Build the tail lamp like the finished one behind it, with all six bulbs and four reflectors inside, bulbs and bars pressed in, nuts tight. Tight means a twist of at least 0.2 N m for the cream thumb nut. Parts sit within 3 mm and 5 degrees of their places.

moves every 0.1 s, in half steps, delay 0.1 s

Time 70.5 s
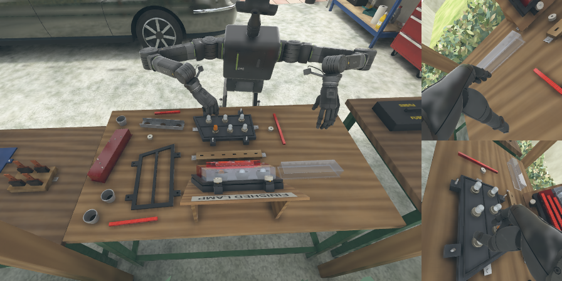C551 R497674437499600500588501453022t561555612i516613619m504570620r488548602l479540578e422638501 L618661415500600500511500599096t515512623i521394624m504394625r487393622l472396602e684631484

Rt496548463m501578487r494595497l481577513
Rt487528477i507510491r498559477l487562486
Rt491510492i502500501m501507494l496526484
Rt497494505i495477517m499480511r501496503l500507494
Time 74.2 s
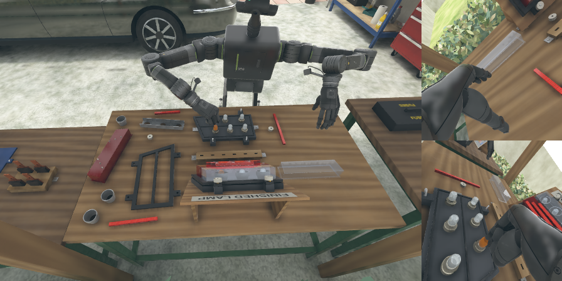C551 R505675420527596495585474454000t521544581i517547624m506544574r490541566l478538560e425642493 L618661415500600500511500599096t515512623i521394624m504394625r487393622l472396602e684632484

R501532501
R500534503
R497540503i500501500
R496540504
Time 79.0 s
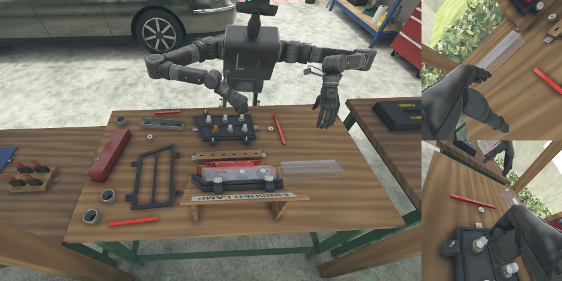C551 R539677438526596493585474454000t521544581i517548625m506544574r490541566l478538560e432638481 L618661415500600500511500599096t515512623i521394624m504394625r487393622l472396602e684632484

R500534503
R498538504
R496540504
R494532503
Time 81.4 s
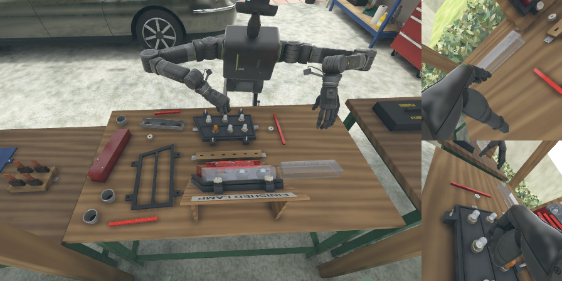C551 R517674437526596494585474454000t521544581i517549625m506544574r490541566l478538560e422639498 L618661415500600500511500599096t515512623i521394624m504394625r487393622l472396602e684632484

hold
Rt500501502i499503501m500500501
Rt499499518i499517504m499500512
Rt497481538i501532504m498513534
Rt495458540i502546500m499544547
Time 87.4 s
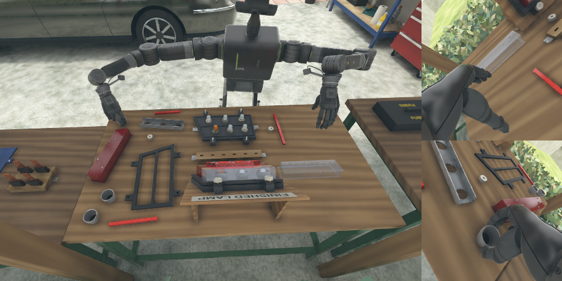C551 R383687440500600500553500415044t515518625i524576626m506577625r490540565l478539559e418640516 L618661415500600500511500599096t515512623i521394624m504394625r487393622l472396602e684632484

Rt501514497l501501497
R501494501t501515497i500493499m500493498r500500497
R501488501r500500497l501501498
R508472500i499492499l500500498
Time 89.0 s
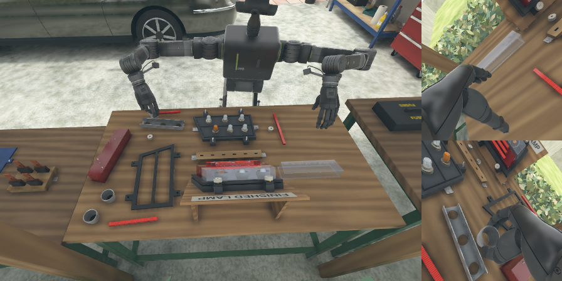C551 R437666431499600500553500415041t515519624i524575625m507575625r490542556l478541552e417637523 L618661415500600500511500599096t515512623i521394624m504394625r487393622l472396602e684631484

R634492481
R634496481
R634498481500500497500
R634500481
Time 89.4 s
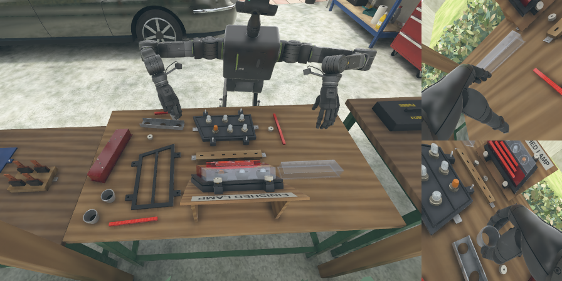C551 R464665426500600500553500415041t515519624i524575625m507575625r490542556l478541552e418635512 L618661415500600500511500599096t515512623i521394624m504394625r487393622l472396602e684632484

R634502481e524484419
R630504482
R623508483
R607512487
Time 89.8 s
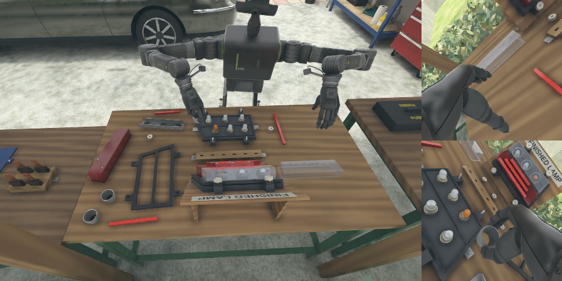C551 R490666422500600501553500415041t515519624i524575625m507575625r490542556l478541552e424632495 L618661415500600500511500599096t515512623i521394624m504394625r487393622l472396602e684632484

R585514490
R554512494
R524506497
hold
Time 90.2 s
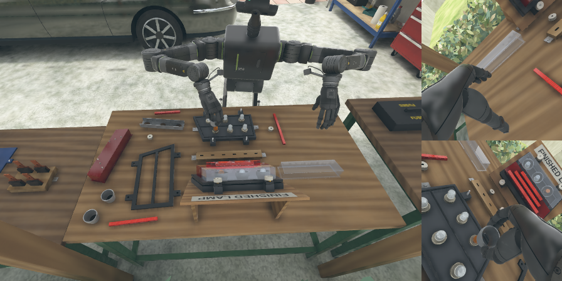C551 R505669420500600501553500415041t515519624i524575625m507575625r490542556l478541552e429632486 L618661415500600500511500599096t515512623i521394624m504394625r487393622l472396602e684632484

hold
hold
hold
hold
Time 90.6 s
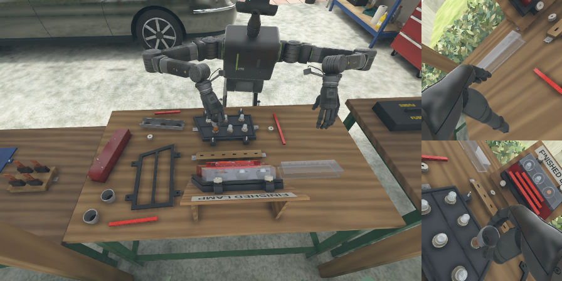C551 R505669419501600500553500415041t515519624i524575625m507575625r490542556l478541552e429632486 L618661415500600500511500599096t515512623i521394624m504394625r487393622l472396602e684632484

R497498503
hold
R497500503
hold
hold
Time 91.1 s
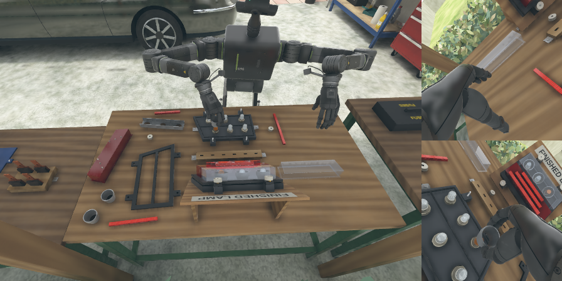C551 R505669420501600500553500415041t515519624i524575625m507575625r490542556l478541552e429632486 L618661415500600500511500599096t515512623i521394624m504394625r487393622l472396602e684632484

hold
R499506501
R497514503500500497500
R498526504
R500530503e497504506
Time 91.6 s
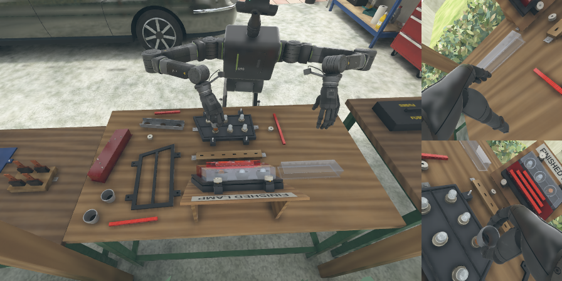C551 R505672420502600501553500415041t515519624i524575625m507575625r490542556l478541552e428634487 L618661415500600500511500599096t515512623i521394624m504394625r487393622l472396602e684632484

R500532503e499508501
R499530501e499510501
R499530501
R499520501
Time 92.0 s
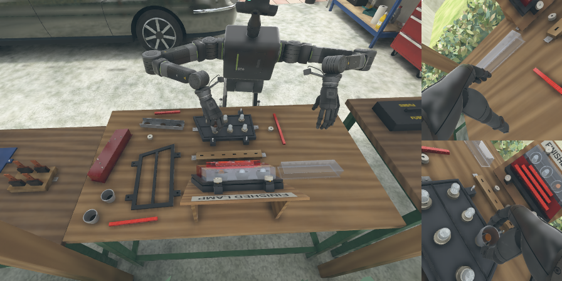C551 R505679420502600501553500415041t515519624i524575625m507575625r490542556l478541552e428636487 L618661415500600500511500599096t515512623i521394624m504394625r487393622l472396602e684632484

R500520503
R500518503
hold
hold
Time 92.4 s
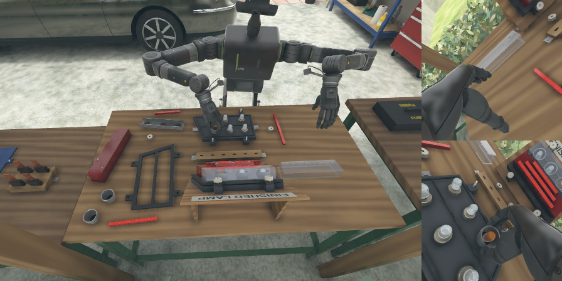C551 R505683420502600501553500415041t515519624i524575625m507575625r490542556l478541552e428637487 L618661415500600500511500599096t515512623i521394624m504394625r487393622l472396602e684632484

R499498501
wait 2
Rt500507499i500496499m500496499
Rt500499500i500499500m500499500
Ri500501500m500501500
Rt500499500i500502500m500502500
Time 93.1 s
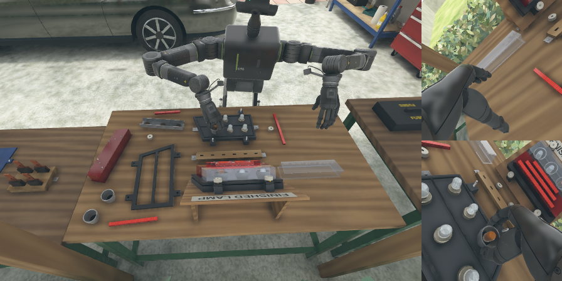C551 R505683420502600501553499415045t515517624i524576625m507577625r490542556l478541552e428637487 L618661415500600500511500599096t515512623i521394624m504394625r487393622l472396602e684632484

Rt500499500i500503500m500503500
Rt500498500i500503500m500503500
Rt500496500i500505500m500504500r500500503l500499502
Rr500499504l500498505
Ri500502500r500498508
hold
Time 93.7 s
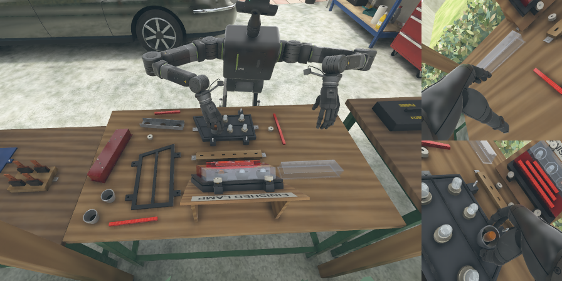C551 R505683420502600501553499415053t515513624i524581625m507581625r490541561l478539556e428637487 L618661415500600500511500599096t515512623i521394624m504394625r487393622l472396602e684632484

Rl501500502
Rr500500502l501500502
Rr500500502
Rl500500502
hold
R500494503t500498500i500502500m500502500
R500480503
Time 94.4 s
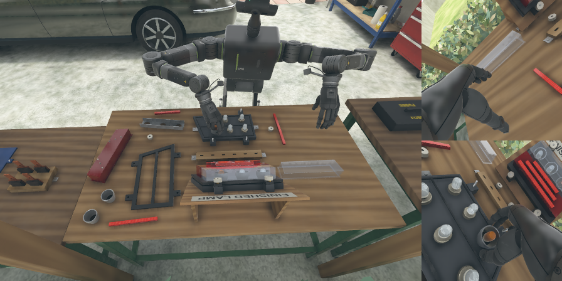C551 R505683420502600501553499415054t515513624i524581625m507581625r490540566l478539559e428637487 L618661415500600500511500599096t515512623i521394624m504394625r487393622l472396602e684632484

R493462504500504500500
R464460508499514501500
R431468517499526501500
R403480524500532500500
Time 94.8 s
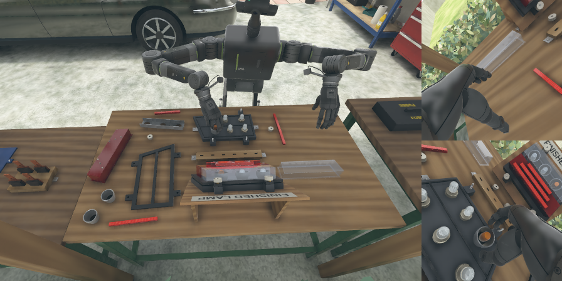C551 R501677421501600500547499412057t515511624i524583625m507583625r490540566l478539559e425635492 L618661415500600500511500599096t515512623i521394624m504394625r487393622l472396602e684632484

R387484527500532500500
R383492528501530501500
R383496528501530501500
R383500528501528501500
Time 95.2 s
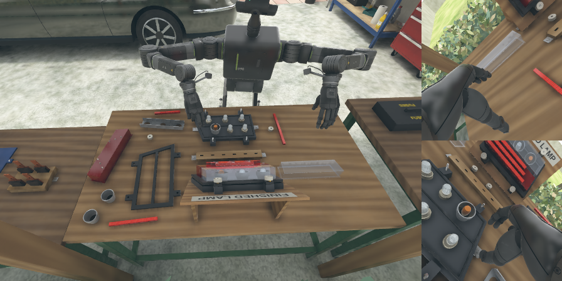C551 R479674426501600500527500404057t515511624i524583625m507583625r490540566l478539559e419636510 L618661415500600500511500599096t515512623i521394624m504394625r487393622l472396602e684632484

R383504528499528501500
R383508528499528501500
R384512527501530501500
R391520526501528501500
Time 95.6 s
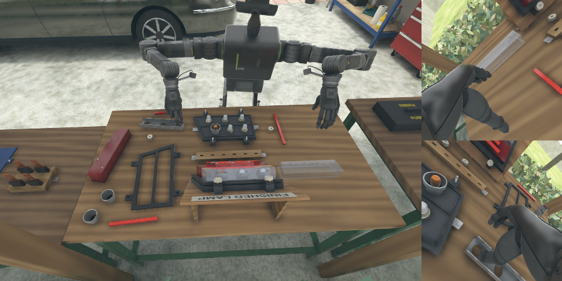C551 R455676431501600499508499400057t515511624i524583625m507583625r490540566l478539559e417638527 L618661415500600500511500599096t515512623i521394624m504394625r487393622l472396602e684632484

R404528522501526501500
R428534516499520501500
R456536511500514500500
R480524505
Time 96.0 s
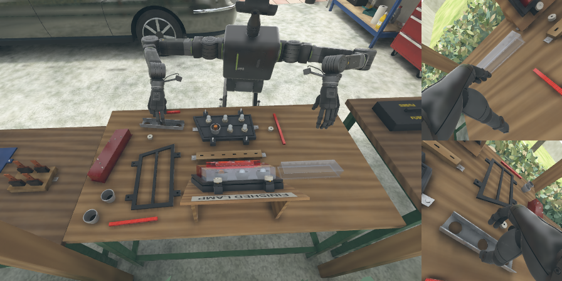C551 R438682435500600499491499400057t515511624i524583625m507583625r490540566l478539559e417638536 L618661415500600500511500599096t515512623i521394624m504394625r487393622l472396602e684632484

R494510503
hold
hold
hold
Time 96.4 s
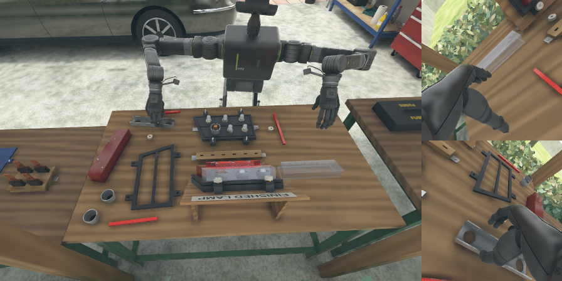C551 R436684436500600500490500401057t515511624i524583625m507583625r490540566l478539559e417638536 L618661415500600500511500599096t515512623i521394624m504394625r487393622l472396602e684632484

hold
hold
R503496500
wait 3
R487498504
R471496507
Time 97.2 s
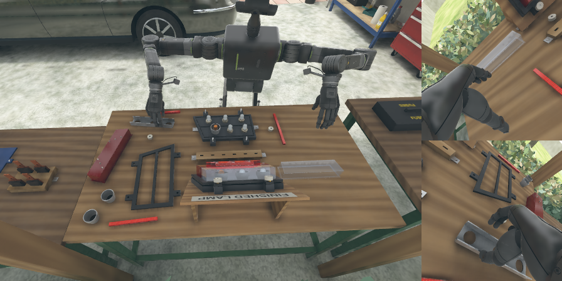C551 R436684436500600500490500401057t515511624i524583625m507583625r490540566l478539559e417638536 L618661415500600500511500599096t515512623i521394624m504394625r487393622l472396602e684632484

R454496512
R447496513
R447498513e500504521
R457502512501502501500e501506516
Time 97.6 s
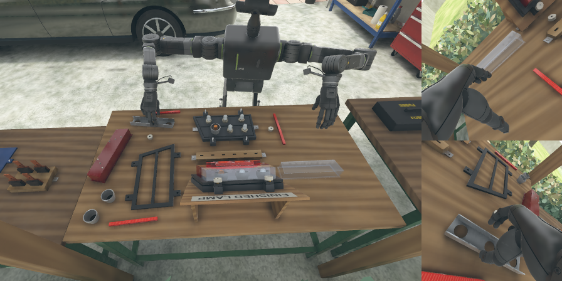C551 R427684438500600500490500401057t515511624i524583625m507583625r490540566l478539559e417638540 L618661415500600500511500599096t515512623i521394624m504394625r487393622l472396602e684632484

R474502507e500506508
hold
hold
hold
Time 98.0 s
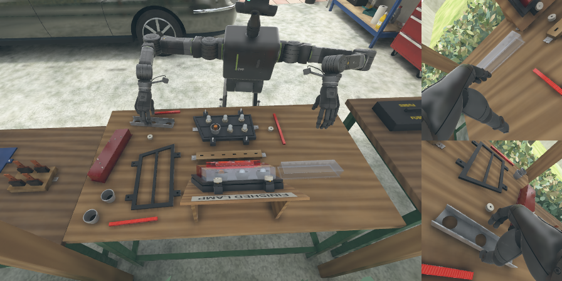C551 R422684439500600500489500401057t515511624i524583625m507583625r490540566l478539559e417639541 L618661415500600500511500599096t515512623i521394624m504394625r487393622l472396602e684632484

R504510502499498501500
R504522502
R501528501
R501524501
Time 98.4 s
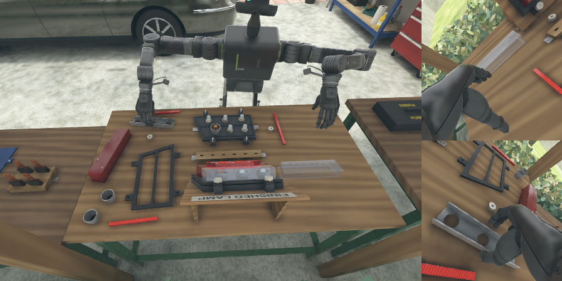C551 R423688439499600500490500400057t515511624i524583625m507583625r490540566l478539559e418639541 L618661415500600500511500599096t515512623i521394624m504394625r487393622l472396602e684632484

hold
R503504500
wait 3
Rt500506500i500494500m500495500
Rt500511500i500489500m500489500
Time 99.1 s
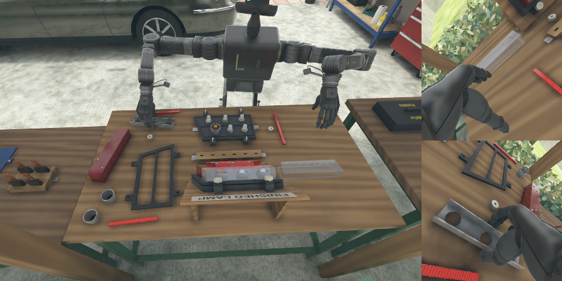C551 R423690439499600500490500401057t515511624i524583625m507583625r490540566l478539559e417639541 L618661415500600500511500599096t515512623i521394624m504394625r487393622l472396602e684632484

Rt500504500i500498500m500499500
Rt501508499i499497499m499497499r500501498l501500499
Rt501513498i499496499m499496499r500500497l501501497
Rt501514498i499494499m500494499
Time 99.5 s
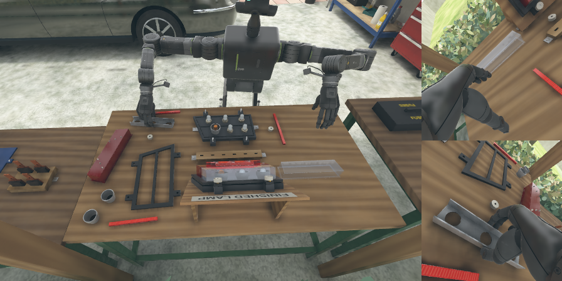C551 R423690439499600500490500401044t515518624i524577625m506578625r490540565l479539559e417639541 L618661415500600500511500599096t515512623i521394624m504394625r487393622l472396602e684632484

R501494501t501513498i500493499m500493499r500500497
R501488501i500492499r500500497l501500498
R506478500500502500500t500513498m500492498l500500498
R518470499500504500500r500500497l500500498
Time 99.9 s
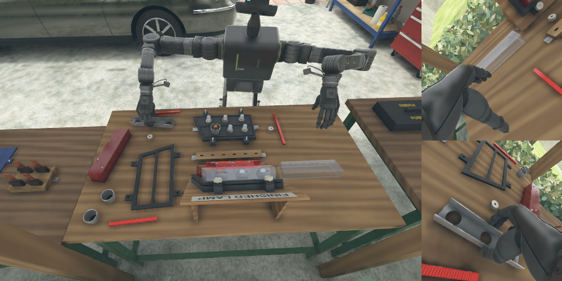C551 R423689439499600500490500401042t515519624i524577625m506577625r490540562l479540556e418639541 L618661415500600500511500599096t515512623i521394624m504394625r487393622l472396602e684632484

R538464498500508500500l500500498
R564460496500510500500
R585458493500510500500m499494499r500501497l500501498
R602458491500512500500
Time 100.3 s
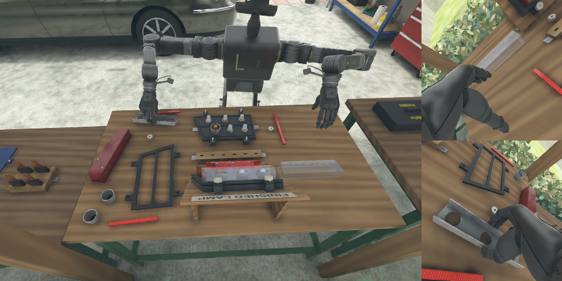C551 R432682438499600500484500401042t515519624i524576625m507576625r490540559l479540553e417638538 L618661415500600500511500599096t515512623i521394624m504394625r487393622l472396602e684632484

R612458490500512500500
R615462490500512500500r500501499l500501499e498490421
R615464490500512500500e503482408
R615464490500514500500
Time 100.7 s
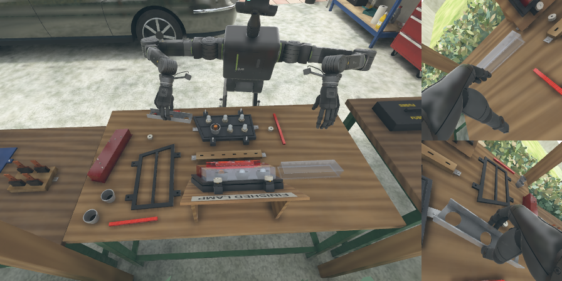C551 R454674436499600500476499403042t514519624i524576625m506577625r490541557l478541552e417637523 L618661415500600500511500599096t515512623i521394624m504394625r487393622l472396602e684631484

R612468493500512500500r500501499
R607472492501512499500
R591478493501510499500
R574486495500508500500
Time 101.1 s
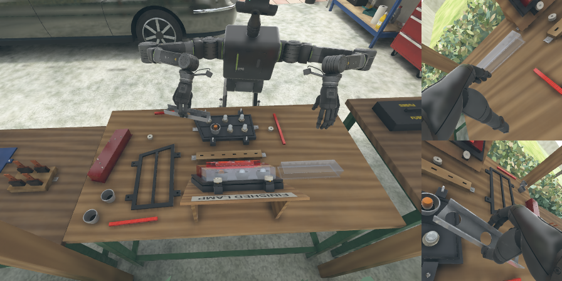C551 R476668434499600500468500405042t514519624i524576625m506576625r490542556l478542551e421633502 L618661415500600500511500599096t515512623i521394624m504394625r487393622l472396602e684632484

R550492498500506500500
R524496500e511490474
Re502492496
hold
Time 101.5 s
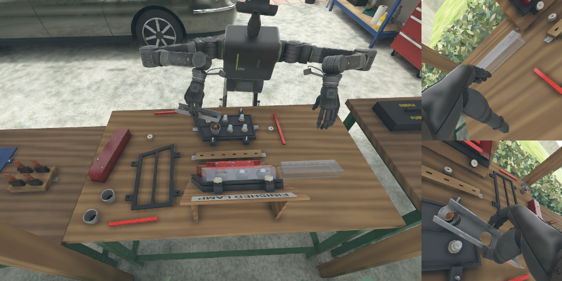C551 R484667433499600500465500406042t514519624i524576625m506576625r490542556l478542551e424631495 L618661415500600500511500599096t515512623i521394624m504394625r487393622l472396602e684632484

hold
hold
hold
hold
R499498501
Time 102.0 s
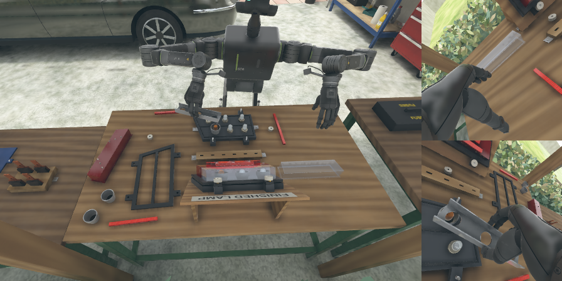C551 R484668433499600500465500406042t514519624i524576625m506576625r490542556l478542551e424630495 L618661415500600500511500599096t515512623i521394624m504394625r487393622l472396602e684632484

hold
hold
R500498503
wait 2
R500498503t502514497i499493499m500493498r499501500 B499495505
B498486513
B497475524
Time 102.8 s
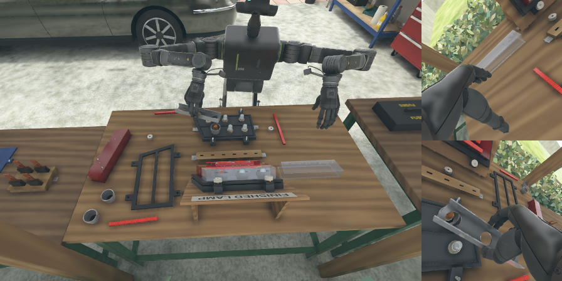C551 R484667432499600500466500406042t515519624i524576625m506576625r490543556l478542551e423631494 L619662416499600500510500600096t515512623i521394624m504394625r487393622l472396602e683632486

B495466532
B494456541
B494448549
B494442556
